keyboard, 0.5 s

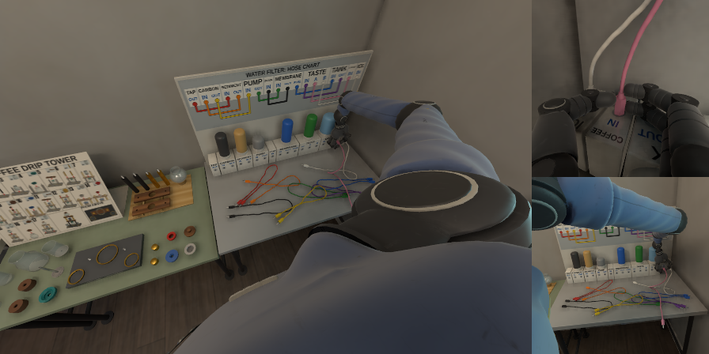R 495 853 949, 29 95 14, -90 31 -32, 11, tips 0 -18 156, 15 14 160, -15 18 160. Base. Head -34 52. Camera 905, 0 79 62, 100 0 0

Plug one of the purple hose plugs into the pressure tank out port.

> a1 r9 s6 z15 thumb 0 -3 0 index 0 3 0 middle 0 2 1 B 0 0 -0.1
